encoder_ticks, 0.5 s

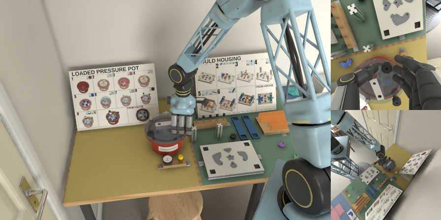R joints 40 33 19 118 -20 32 -119, 574 -239 147, -1 0 -100, -37 93 1, 39, tips 0 -32 175, 30 30 178, 0 30 178, -30 30 178. Torso joints 559. Camera 137 536 974, 43 -64 -64, -85 -53 -4
2508,2427,2264,3388,1823,2418,689,39,0,-32,175,30,30,178,0,30,178,-30,30,178,559

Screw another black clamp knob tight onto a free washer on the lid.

2508,2431,2262,3391,1827,2407,697,20,0,-22,175,30,20,178,0,19,178,-30,20,178,559
